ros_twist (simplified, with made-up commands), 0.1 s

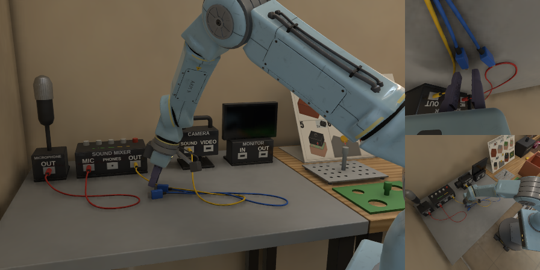R 674 -52 33, 30 16 -94, -48 88 0, 21. Camera 62 598 372, 56 -79 -24, -82 -58 0

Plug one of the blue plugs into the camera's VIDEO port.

twist: {linear: {x: -0.049, y: -0.033, z: -0.027}, angular: {x: 0.00, y: 0.00, z: 0.00}}
gripper: {position: 0.021}
